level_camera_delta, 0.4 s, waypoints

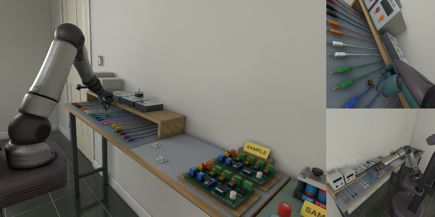R -329 318 1195, 25 97 8, 19 -13 97, 7, tips 15 31 124, 15 62 126, 6 44 74, -10 41 66, -21 39 59. Base. Camera 375, 1 24 97, 100 -6 0

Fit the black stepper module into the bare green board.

R503505500493467491501t500500500i500501500m500500500r500500500l500500500 B501500500
